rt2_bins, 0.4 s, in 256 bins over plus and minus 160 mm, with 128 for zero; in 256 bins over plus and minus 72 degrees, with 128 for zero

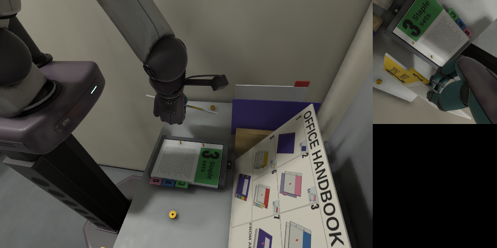R 374 139 211, -15 83 -53, -13 -55 -83, 0, tips 15 40 124, 23 55 125, 6 54 125, -10 43 56, -22 42 51. Base. Camera 535 -267 586, -25 64 -72, 97 22 -13

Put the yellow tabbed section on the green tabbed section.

0 135 63 93 153 116 119 255 128 128 128 128 128 128 128 128 128 128 128 128 128 128 128 128 128 128
